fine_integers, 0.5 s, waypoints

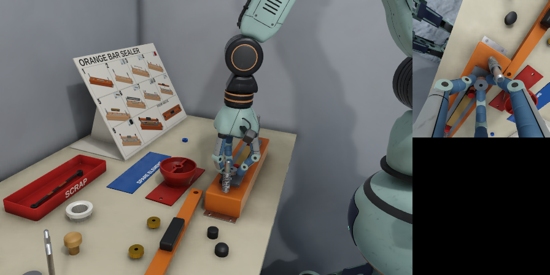R 302 116 85, -1 0 -100, 99 17 -1, 20, tips 0 -19 146, 15 9 147, -16 9 146. Base. Camera 51 748 437, 42 -82 -38, -88 -48 7
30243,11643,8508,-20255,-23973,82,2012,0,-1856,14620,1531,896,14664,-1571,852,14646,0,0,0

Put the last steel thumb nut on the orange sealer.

30243,11643,7708,-20258,-23974,75,516,0,-955,14208,311,133,14040,-346,212,14012,-4,34,3
